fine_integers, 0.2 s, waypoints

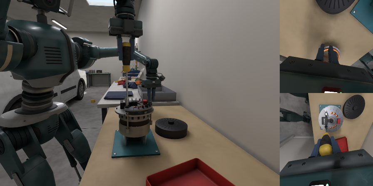R 420 -36 359, 1 0 -100, 83 55 1, 29. L 464 285 131, 0 0 -100, -78 -63 0, 15. Base. Camera 588 -521 327, -23 95 -19, 97 24 0
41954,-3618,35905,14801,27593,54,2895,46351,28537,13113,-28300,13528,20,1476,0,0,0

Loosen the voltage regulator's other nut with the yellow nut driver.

41963,-3637,35401,7584,30503,-18,0,46401,28538,13089,-28302,13526,24,1476,0,0,0
